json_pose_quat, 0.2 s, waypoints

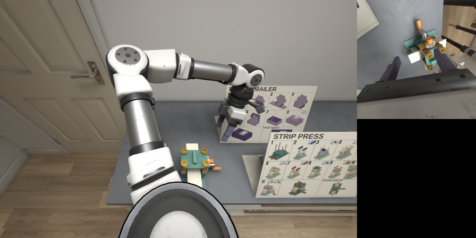R 576 -172 206, -29 24 -93, -95 0 30, 80. Base. Head 0 50. Camera 247 0 674, 64 0 -77, 0 -100 0
{"arm": {"position": [0.576, -0.172, 0.206], "rotation": [0.024, 0.680, -0.707, -0.192], "gripper": 0.080}, "base": [0.000, 0.000, 0.000], "head": [0.001, 0.874]}

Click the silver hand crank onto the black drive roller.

{"arm": {"position": [0.587, -0.169, 0.229], "rotation": [0.022, 0.680, -0.707, -0.195]}}
